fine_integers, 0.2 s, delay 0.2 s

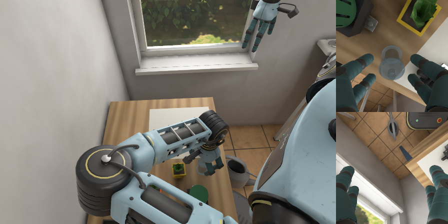R 349 -398 1114, 0 0 -100, 0 100 0, 112, tips 19 -66 131, 19 66 131, -19 66 131, -19 -66 131. L 281 19 873, 0 1 -100, 96 -28 0, 55, tips 19 36 131, 19 -36 131, -19 -35 131, -19 35 131. Base. Camera 164 316 1555, 41 -45 -79, -78 -63 -4
34920,-39816,111443,5,-31394,-24,11170,1858,-6584,13116,1857,6569,13122,-1857,6569,13122,-1857,-6569,13122,28109,1883,87341,-25117,-18808,-72,5533,1856,3566,13061,1857,-3587,13091,-1857,-3521,13073,-1857,3511,13110,0,0,0

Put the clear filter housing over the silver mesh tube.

34910,-39815,111444,6,-31405,-10,11170,1858,-6583,13116,1857,6567,13122,-1857,6567,13122,-1857,-6567,13122,28036,1928,86466,-25134,-18829,-75,5572,1856,3584,13062,1857,-3563,13037,-1857,-3473,13085,-1857,3471,13101,-14,0,1
